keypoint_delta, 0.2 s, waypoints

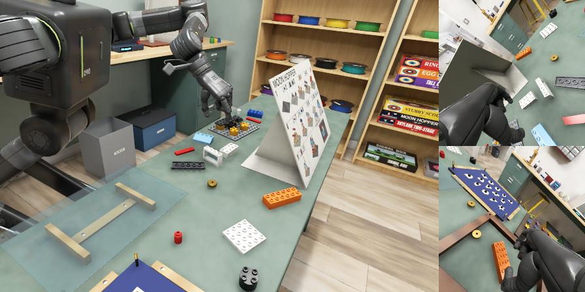R -414 357 40, 0 100 -1, 93 0 -38, 25, tips 16 19 106, 16 75 107, 6 43 74, -10 40 66, -21 39 60. L 18 304 731, 12 98 18, -83 0 55, 39, tips 15 -8 124, 15 -80 125, 6 -44 74, -10 -40 66, -21 -39 60. Base. Camera 1173, 4 49 87, 100 -8 0

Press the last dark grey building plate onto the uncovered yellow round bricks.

R500500500504500499496500502t500500500i500500500m500501499r500500500l500500500 L451506457549488524525488510t500498500i500504500m500500500r500500500l500500500 B500500500
